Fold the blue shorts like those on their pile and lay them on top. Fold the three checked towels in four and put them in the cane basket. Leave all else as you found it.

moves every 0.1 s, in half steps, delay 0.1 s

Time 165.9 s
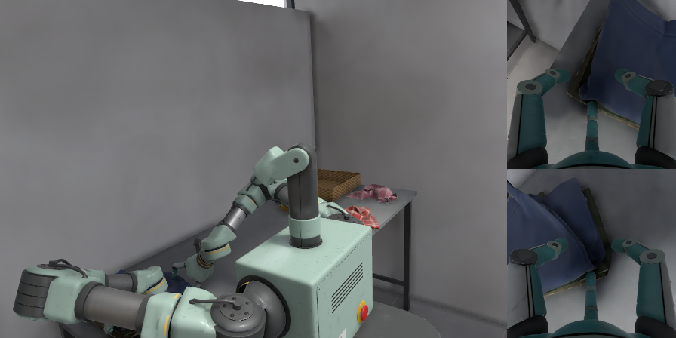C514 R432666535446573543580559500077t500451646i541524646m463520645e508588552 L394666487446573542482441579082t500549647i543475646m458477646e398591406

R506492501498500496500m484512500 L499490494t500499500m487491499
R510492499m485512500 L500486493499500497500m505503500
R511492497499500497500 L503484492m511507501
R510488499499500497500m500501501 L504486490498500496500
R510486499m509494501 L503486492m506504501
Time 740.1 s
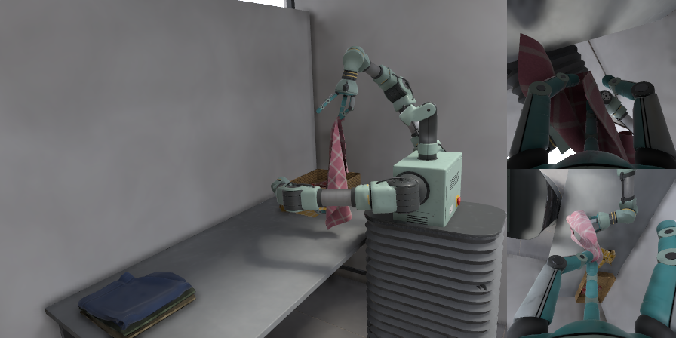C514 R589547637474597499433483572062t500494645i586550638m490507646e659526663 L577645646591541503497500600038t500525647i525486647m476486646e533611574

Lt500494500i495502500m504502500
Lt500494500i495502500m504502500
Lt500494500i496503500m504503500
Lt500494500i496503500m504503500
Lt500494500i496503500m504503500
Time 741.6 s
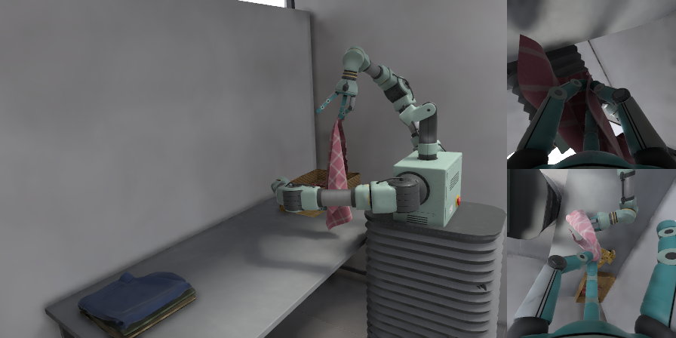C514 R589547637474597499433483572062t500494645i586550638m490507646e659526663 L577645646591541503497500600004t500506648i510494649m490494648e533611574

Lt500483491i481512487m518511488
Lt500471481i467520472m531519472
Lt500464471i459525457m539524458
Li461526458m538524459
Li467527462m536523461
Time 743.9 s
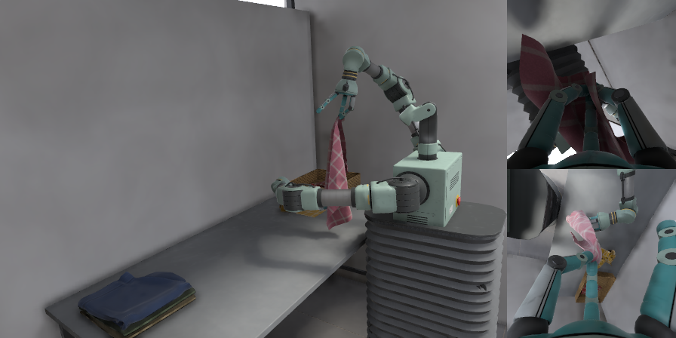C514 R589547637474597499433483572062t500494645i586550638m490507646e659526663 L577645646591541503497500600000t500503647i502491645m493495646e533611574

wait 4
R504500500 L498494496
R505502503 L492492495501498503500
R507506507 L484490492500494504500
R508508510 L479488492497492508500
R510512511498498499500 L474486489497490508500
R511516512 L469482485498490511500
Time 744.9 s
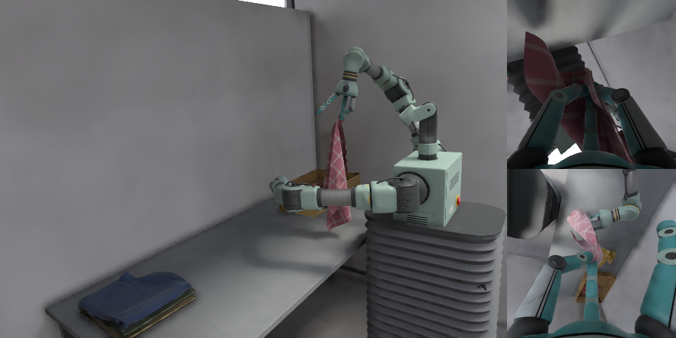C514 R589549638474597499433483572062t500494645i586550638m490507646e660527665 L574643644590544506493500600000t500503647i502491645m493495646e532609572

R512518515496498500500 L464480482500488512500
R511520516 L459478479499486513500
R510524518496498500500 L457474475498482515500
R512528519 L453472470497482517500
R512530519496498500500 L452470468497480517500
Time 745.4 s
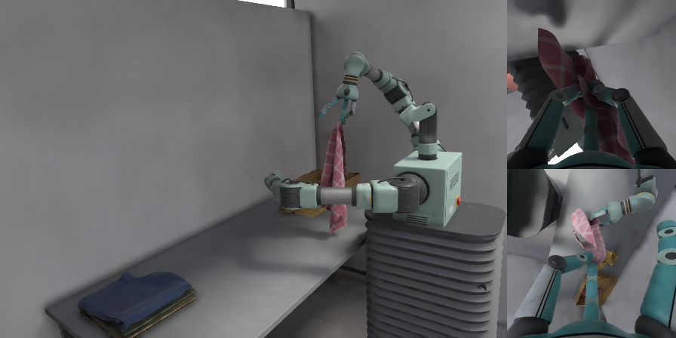C514 R591554641475597496432485572062t500494645i586550638m490507646e661530672 L565640641584552514483501599000t500503647i502491645m493495646e529604563

R510530518496496500500 L454470464497480517500
R509532520 L459470460497480517500
R507532519497496498500 L463470458496480518500
R506532518 L465470454496482518500e498458440
R506534518497496498500 L467470451493482519500
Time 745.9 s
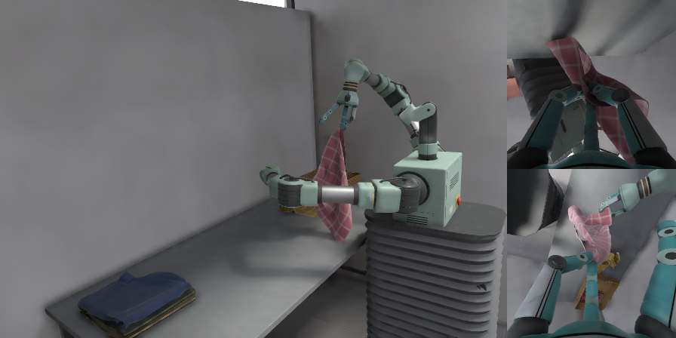C514 R592560645476597493430488571062t500494645i586550638m490507646e663534679 L556635633575562524470500595000t500503647i501490645m493495647e528597550

R506534518 L466468448491482518500
R504536519496496500500 L467468447491482518500
R503534518 L468468445491484518500
R502536515496498500500 L471470444491484518500
R502536515497498498500 L472468443489484517500
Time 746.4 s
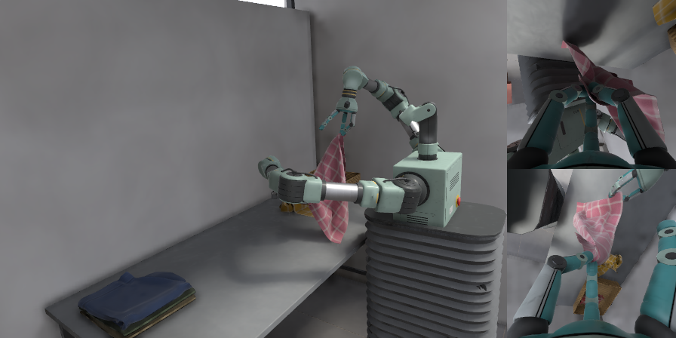C514 R592568649476597490429490570062t500494645i586550638m490507646e663539685 L549629623563572528458501591000t500503647i501490645m493495647e529589538

R503536514497496498500 L472468443489482517500
R501536513497496498500 L472466443491482518500
R503536511496496500500 L474466444491482518500
R502536508 L477466443491482518500
R502536508497498498500 L477466443491482518500
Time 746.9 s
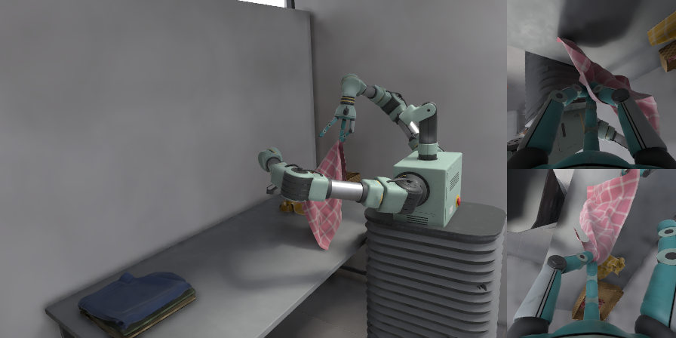C514 R592576651478597487427492568062t500494645i586550638m490507646e663544691 L542623611550581531447501585000t500503647i501490645m493495647e531583526

R500536507497498498500 L477464446491482518500
R500536507498498496500 L479462447488484519500
R501536506497498498500 L481460448487484518500
R501536506497498498500 L484458450485484517500
R501536506497498498500 L487456449485484517500
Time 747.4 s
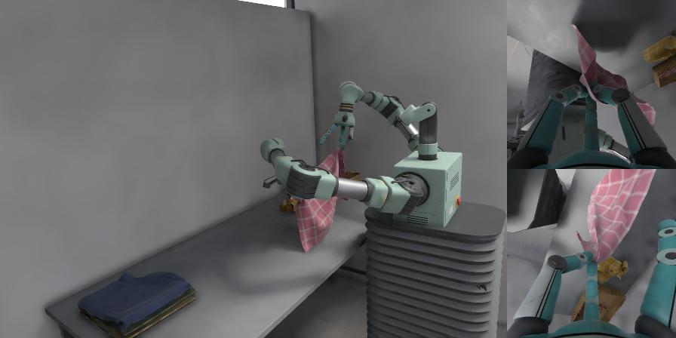C514 R592583652480597485426495567062t500494645i586550638m490507646e662549694 L537617600537588529437500578000t500503647i500490645m493495647e535578517

R501536506497496498500 L489454450485484517500
R501538506 L490452449486484515500
R501538506497498498500 L492450448486484515500e523462479
R500536504497498498500 L494452449484486514500
R501532503 L496452453486486515500i473527466
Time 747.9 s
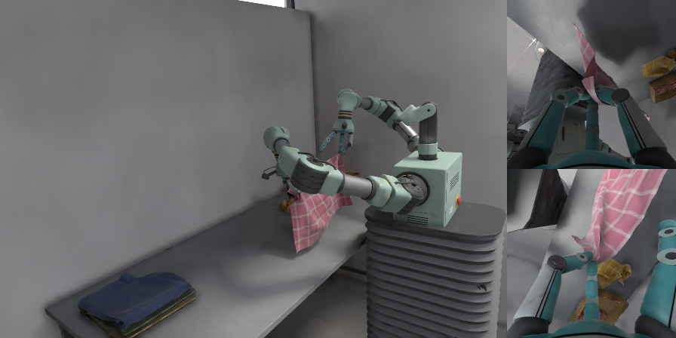C514 R591591653482597482425498566062t500494645i586550638m490507646e661554698 L534608590524594524429500570000t500502646i495492642m490499646e540572511

R501530503497498498500 L498458458487488513500m540518461
R502526501 L499460464489490510500i476525468
R503522502 L500466469490492508500
R503518502498498499500 L501472475491492506500
R503514502 L503476480494494506500
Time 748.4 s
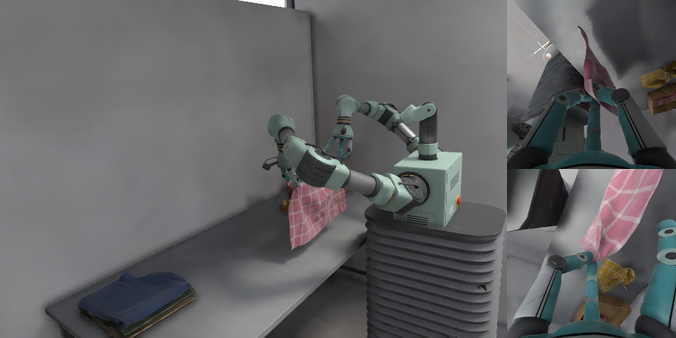C514 R591597654483597481424500565062t500494645i586550638m490507646e660557700 L533601582516597518423500564000t500502646i493492641m489501646e543567508

R502510501 L502480485494494506500
hold
hold
hold
hold
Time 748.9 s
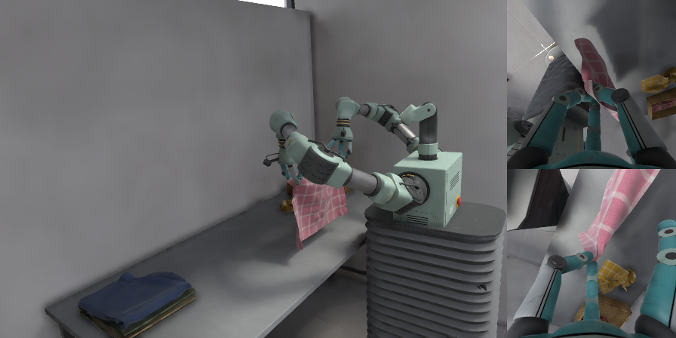C514 R591598654483597480424500565062t500494645i586550638m490507646e660558700 L533599580513598516422500562000t500502646i493492641m489501646e544565507

hold
hold
R504498500 L504496500
hold
hold
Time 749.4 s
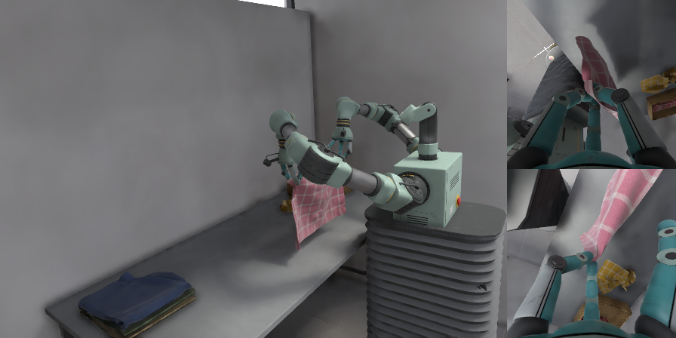C514 R591598654483597480424500565062t500494645i586550638m490507646e660558701 L533599580513598516422500562000t500502646i493492641m489501646e544565508

hold
hold
hold
hold
hold
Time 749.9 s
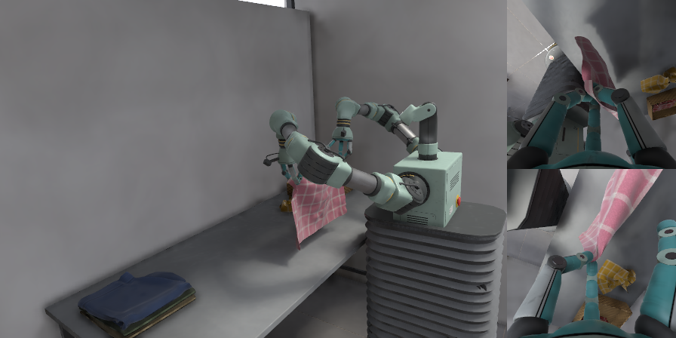C514 R591598654483597480424500565062t500494645i586550638m490507646e660558701 L533599580513598516422500562000t500502646i493492641m489501646e544565508

hold
hold
hold
hold
hold
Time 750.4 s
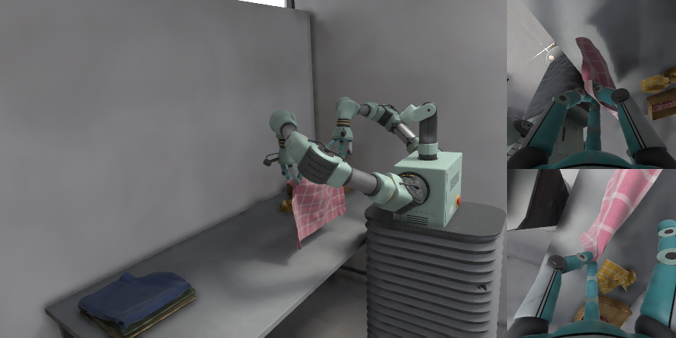C514 R591598654483597480424500565062t500494645i586550638m490507646e660558701 L533599580513598516422500562000t500502646i493492641m489501646e544565508

hold
R503502499 L504502500
R504508500 L503506499
R503514502 L503512499
R503518502 L501516498
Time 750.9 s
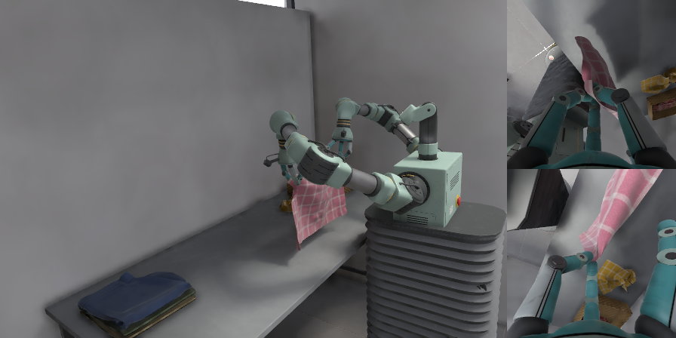C514 R591600654484597480424500565062t500494645i586550638m490507646e660559701 L533600580513598516422500562000t500502646i493492641m489501646e544566507

R503522502 L501522498
R503528502 L501526498502498501500
R505532503 L499528497
R505534503 L499532497
R505536503498500499500 L498532499500498500500
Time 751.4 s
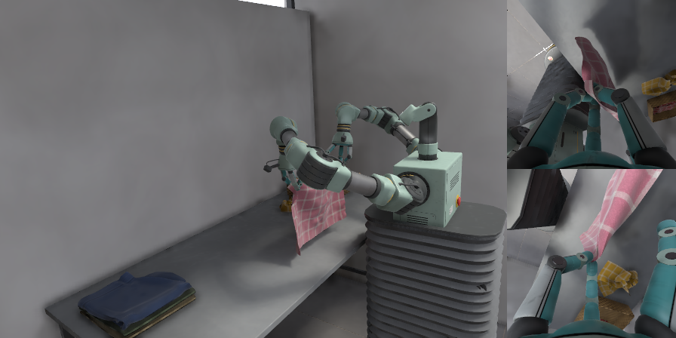C514 R591605654483597480424500565062t500494645i586550638m490507646e659562703 L532605580513598517421500561000t500502646i493492641m489501646e543569506

R502536504e497518508 L498534499
R502538504 L497534501500498500500
R500536504 L496532502500496500500
R499532506 L493530507
R491528511 L487526513
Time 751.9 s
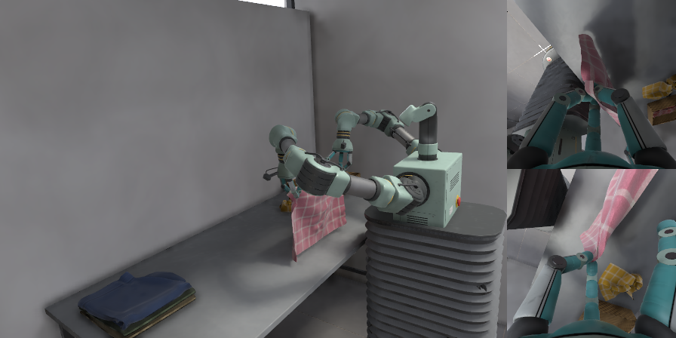C514 R591613655484597479424501565062t500494645i586550638m490507646e659566705 L531613580513598517420500560000t500502646i493492641m489501646e542573505

R484526518 L478522519500500500500
R473522524 L470520526
R469520528 L468518529
R465518530 L466518531
R466518531 L468516529
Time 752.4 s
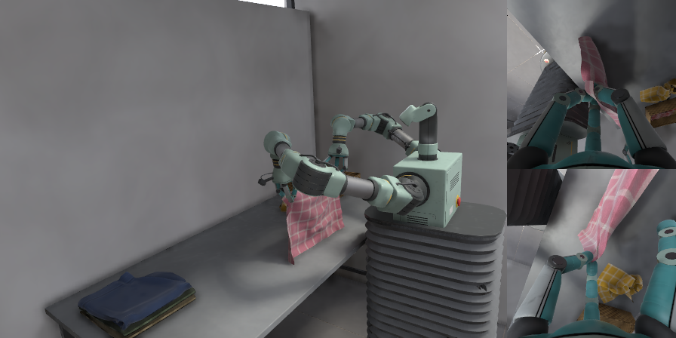C514 R586618660484597479424501565062t500494645i586550638m490507646e656569705 L525617585513598516420501560000t500502646i493492641m489501646e539574510

R468518529 L469516528e488498535
R469518528 L470514526e489494536
R469516528 L470514526
R469516528 L470514526
R469516528 L469516528
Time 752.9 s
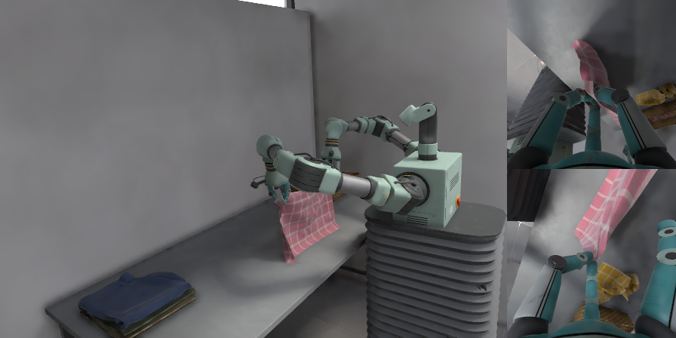C514 R578622665484597479424501565062t500494645i586550638m490507646e653572705 L518621590513598516420501560000t500501646i493492641m489501646e537574516

R470518526 L469516528
R470518526 L470518526
R472520525 L472518525
R472522525 L473520524
R473524524 L473522524
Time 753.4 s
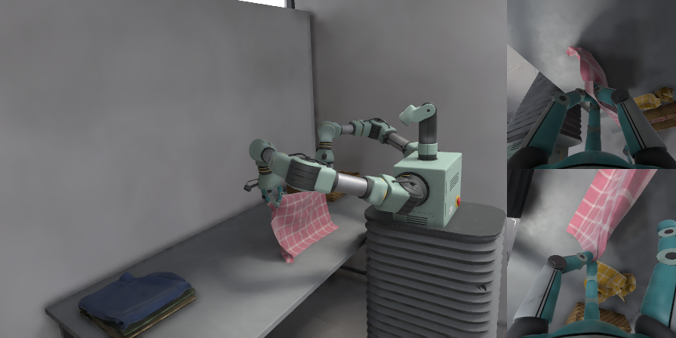C514 R572626671484597479424501565062t500494645i586550638m490507646e648575704 L511625596513598516420501560000t500501646i492492641m489501646e535575523

R473524524 L473524524
R473526524 L473526524
R473528524 L476528523
R475530522 L476528523
R475530522 L477528521
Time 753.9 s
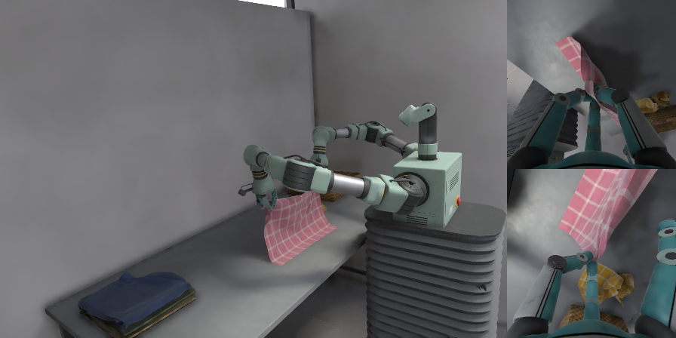C514 R566632675484597479424501565062t500494645i586550638m490507646e644578704 L506631600513598516420501560000t500501646i492492641m489501646e533578529

R477530521 L477528521
R477530521 L477530521
R477530521 L477530521
R478532519 L477530521
R478532519 L478528519
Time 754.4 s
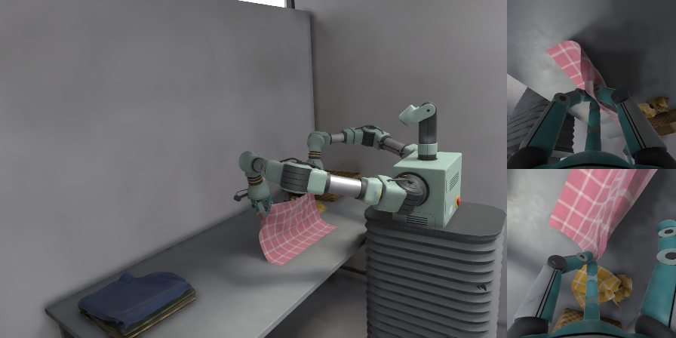C514 R560639680484597479424502565062t500494645i586550638m490507646e640583703 L500638605513598516420501560000t500501646i492492641m489501646e531581535

R479530518 L479528518
R482528517 L483526515
R484526514 L486526515
R487524513 L488522511
R490522513 L490520513
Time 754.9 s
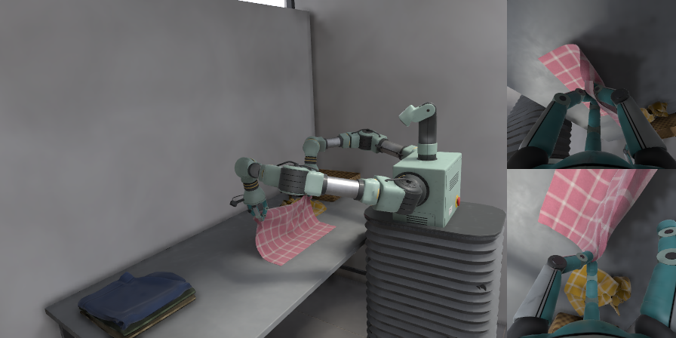C514 R556645683484597479424501565062t500494645i586550638m490507646e636587701 L496644608513598517420501560000t500501646i492492641m489501646e530584540

R491518511 L492516509
R493514507 L493514507
R494512506 L494510506
R498508503 L497508505
hold
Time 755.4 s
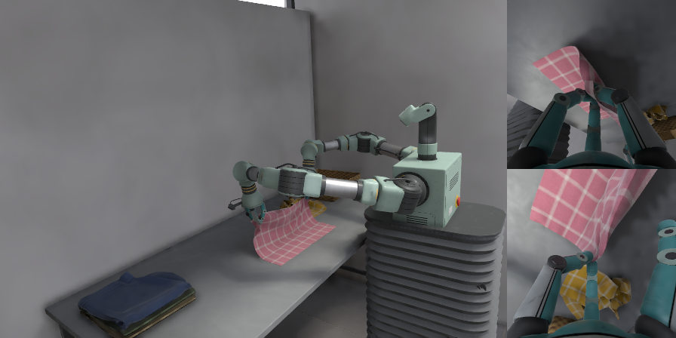C514 R554649685484597479424501565062t500494645i586550638m490507646e634589701 L494647610513598517420500560000t500501646i492492641m489501646e529586543

R502500501 L502500501
hold
hold
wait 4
R507500497 L507498497
R509502494502500501500 L509502494502500501500
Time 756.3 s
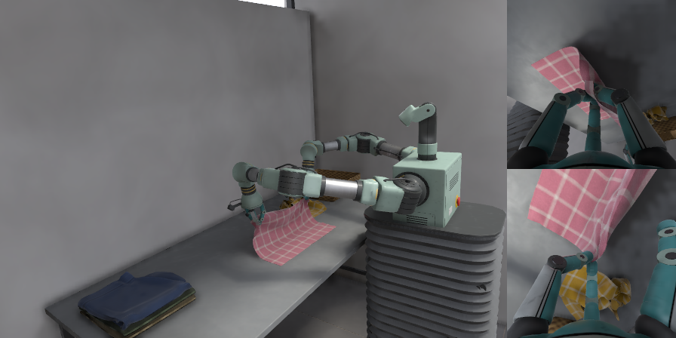C514 R554649685484597479424501565062t500494645i586550638m490507646e634589701 L494648610513598517420500560000t500501646i492492641m489501646e529587543

R513506491502502504500 L513506491503500502500
R515508488503502507500 L515510488505500503500
R520512484503502507500 L518514483507500504500
R522516481502500508500 L520516479508498505500
R527518476504500509500 L525518475510498506500
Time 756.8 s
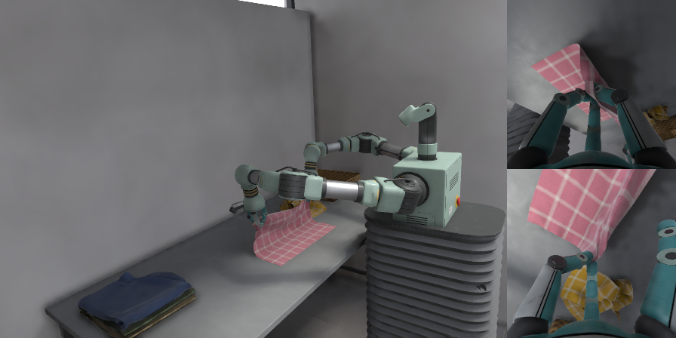C514 R556651682481596481424497565062t500494645i586550638m490507646e638590703 L496650607511597520420497559000t500501646i492492641m489501646e529588536

R528520475504502509500 L526520474510498506500
R529520473505502510500 L527522472510500506500
R529522473504502509500 L527522472510500506500
R529522473504500512500 L526522474512498507500
R528522475504502512500 L526522474511498509500
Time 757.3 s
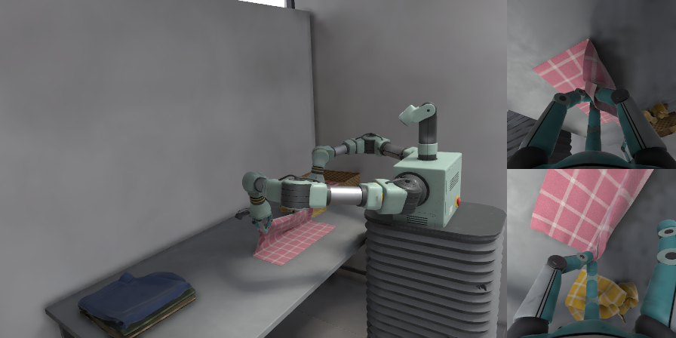C514 R561656677474595485425490566062t500494645i586550638m490507646e644593707 L501655602506596527419489558000t500501646i492492641m489501646e530592524

R528520475506502513500 L524522473511498509500
R527520472507502511500 L527522472510498511500t500471476i481525472
R527520472507502511500 L525522471510498511500
R525522471509502513500 L524522473511498512500
R527522472509502513500 L524520473511498512500
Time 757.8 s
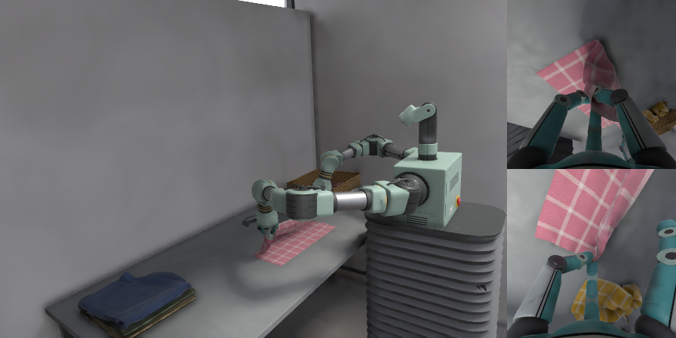C514 R566661672466593490428481566062t500494645i586550638m490507646e648595710 L505660597498594534420479555002t500499645i489492640m489503646e533597512

R527520472509502513500 L523520474511498512500
R526520474509502513500 L523522474509498513500
R524520473509502513500 L523522474509498513500
R525522475511502512500 L522522476509498513500
R525524475511502512500 L523522479510498514500
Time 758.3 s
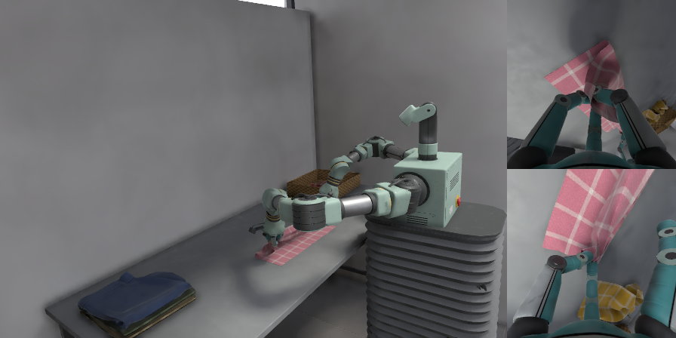C514 R570665667458590496431470566062t500494645i586550638m490507646e650598711 L509665592490591540421468552003t500498644i488492639m489504645e536601502

R525524478511504512500 L520522479510498514500
R523524479510502511500 L520522479509498513500i485525476m539510465
R521522482511502509500 L519522481509498513500t500475479
R520520484509502508500 L518518486507498511500
R517518487509502508500 L516516489505498510500
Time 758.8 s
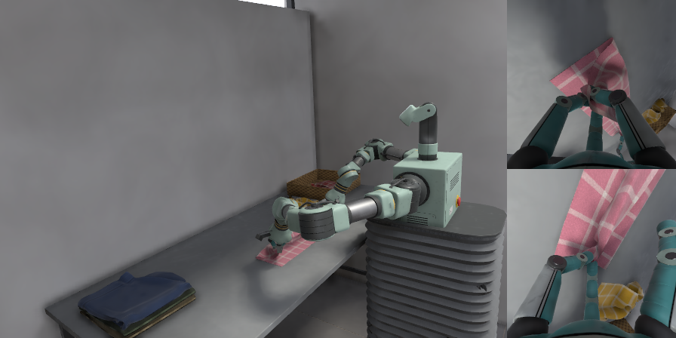C514 R574670663451587504434460564062t500495644i586550638m490507646e649601711 L512670588481587545424458549007t500495643i485492637m491507644e540605494

R515516488507502507500 L514512492504500509500m539510465
R513512491506502506500 L511510493505500508500t500476479
R509508494504502505500 L509508494m539510466
L505504496502500504500
L504500498i486525477
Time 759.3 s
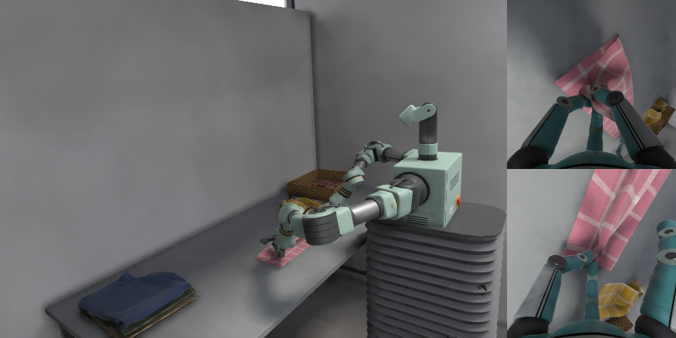C514 R576673661448585508437455563062t500495644i586550638m490507646e648603710 L514672587477585548426453548009t500493642i484492636m491508643e542606492

hold
hold
L503496499
Lt500476479
hold
Li487525476
hold
L500496500
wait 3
Lm539509466
L503496499
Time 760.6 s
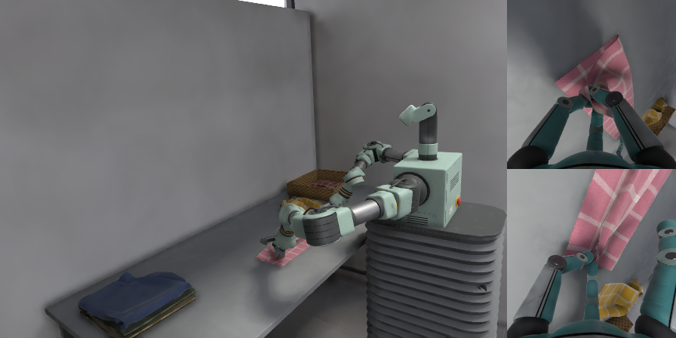C514 R576673661448585508437455563062t500495644i586550638m490508646e648603710 L513672587477585548426453548010t500492643i483492636m491509643e542606491

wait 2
L502496501t500479482i487523478m537509468
L502494501t500493491i499516491m525503482
L501494503t500517501i523502506m500489499
Lt500531504i540491511m483478504
L499494502t500537505i543488513m480473505
Lt500532502i544488509m483476503
L501494503t500512500i517495502m493490501
